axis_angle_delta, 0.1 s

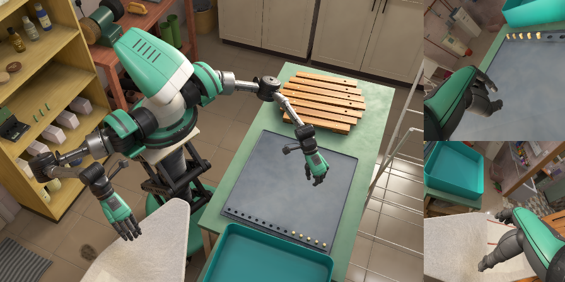R 346 -398 271, 0 0 -100, 100 0 0, 96, tips 15 -12 123, 21 106 124, 4 106 125, -12 107 122, -28 104 102. L 606 292 83, 0 0 -100, -98 20 0, 9, tips 15 -30 124, 15 -64 125, 6 -44 74, -10 -40 66, -21 -39 60. Base. Camera 1050 -548 1449, -50 39 -77, 66 75 -6

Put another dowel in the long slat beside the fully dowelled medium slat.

right position: 0.0 0.0 0.0; rotation: 0.96 -0.11 0.26 0.1; thumb: 0.0 0.0 0.0; index: 0.0 0.0 0.0; middle: 0.0 0.0 0.0; ring: 0.0 0.0 0.0; little: 0.0 0.0 0.0
left position: 2.1 -5.3 -0.1; rotation: 0.00 0.00 -1.00 3.0; gripper: 0.9; thumb: 0.0 0.0 0.0; index: 0.0 0.0 0.0; middle: 0.0 0.0 0.0; ring: -0.1 0.0 0.0; little: 0.1 0.0 0.0
base: 0.0 0.0 0.0
